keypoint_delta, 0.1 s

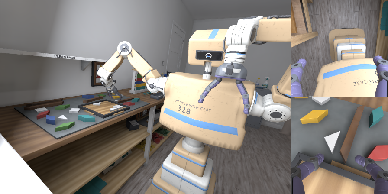R -216 302 1087, 18 72 68, 97 -2 -24, 60, tips 0 -38 146, 0 38 146. L 295 112 466, 0 100 0, -83 0 55, 126, tips 0 75 146, 0 -74 147. Base. Camera 1145, 3 24 97, 99 -11 0

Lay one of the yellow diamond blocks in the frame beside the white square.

R496499553467498493472500519t500500500i500500500 L500500500 B500500500
